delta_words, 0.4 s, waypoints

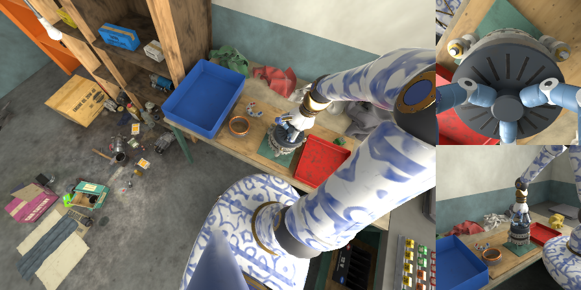R 297 607 326, 0 100 0, 33 0 95, 26, tips 0 -21 131, 18 11 131, -18 11 131. Base. Camera 771, 0 92 40, 100 0 0

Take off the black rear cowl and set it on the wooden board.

R up 42 tipaway 0 close 15t500514490i481489484m519489485 B500500500
